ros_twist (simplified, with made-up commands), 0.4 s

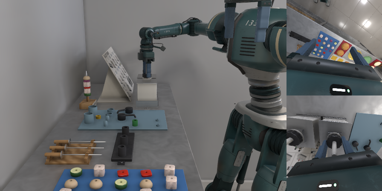R 342 -474 1040, 0 0 -100, -2 100 0, 45. L 351 348 1294, 0 0 -100, 0 100 0, 110. Base. Camera 763 942 1341, -26 -93 -27, -96 27 0

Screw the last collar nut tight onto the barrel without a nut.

right_twist: {linear: {x: 0.000, y: 0.000, z: 0.000}, angular: {x: 0.00, y: 0.00, z: -0.50}}
right_gripper: {position: 0.041}
left_twist: {linear: {x: 0.000, y: 0.000, z: 0.000}, angular: {x: 0.00, y: 0.00, z: 0.00}}
left_gripper: {position: 0.110}
cmd_vel: {linear: {x: 0.000, y: 0.000}, angular: {z: 0.000}}
